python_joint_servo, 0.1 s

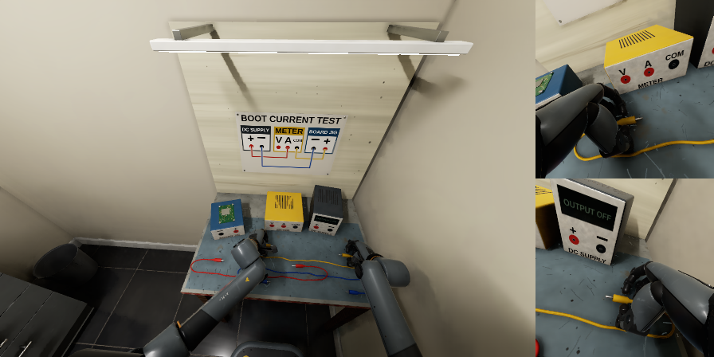R joints -16 13 -4 101 15 -44 25, 473 -303 2, 10 30 -95, 95 -32 -1, 8, tips 17 29 107, 25 64 109, 6 44 75, -13 40 67. L joints -1 13 -42 90 -16 -47 69, 495 40 2, 5 -31 -95, -98 -19 2, 8, tips 17 -29 107, 25 -64 109, 6 -44 75, -13 -41 67. Torso joints 784. Base. Camera 133 5 743, 73 5 -69, 7 -100 0
right.servo_j([-0.284, 0.231, -0.074, 1.760, 0.258, -0.763, 0.443])
right.gripper.move(0.008)
right.move_thumb(0.017, 0.029, 0.107)
right.move_index(0.025, 0.064, 0.109)
right.move_middle(0.006, 0.044, 0.075)
right.move_ring(-0.013, 0.040, 0.067)
left.servo_j([-0.020, 0.228, -0.727, 1.577, -0.273, -0.827, 1.213])
left.gripper.move(0.008)
left.move_thumb(0.017, -0.029, 0.107)
left.move_index(0.025, -0.064, 0.109)
left.move_middle(0.006, -0.044, 0.075)
left.move_ring(-0.013, -0.041, 0.067)
torso.move(0.784)
base.move(0.000, 0.000, 0.000)

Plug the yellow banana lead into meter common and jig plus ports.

right.servo_j([-0.279, 0.229, -0.075, 1.743, 0.258, -0.749, 0.439])
right.move_index(0.026, 0.064, 0.109)
left.servo_j([-0.018, 0.223, -0.728, 1.551, -0.280, -0.807, 1.221])
left.move_index(0.025, -0.064, 0.108)
